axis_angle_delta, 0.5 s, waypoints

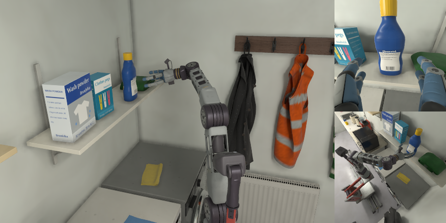R 780 -383 1544, 97 16 -21, 16 -99 0, 124, tips 19 -70 148, 18 69 148, -18 69 148, -18 -69 148. Base. Camera 123 1073 2003, 33 -86 -38, -94 -35 -2

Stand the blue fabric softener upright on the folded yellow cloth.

position: 11.0 1.8 -2.5; rotation: -0.02 -0.03 -1.00 3.0; gripper: 12.5; thumb: 0.0 -0.1 -0.1; index: 0.0 0.2 -0.2; middle: 0.0 0.3 -0.2; ring: 0.0 -0.3 -0.2
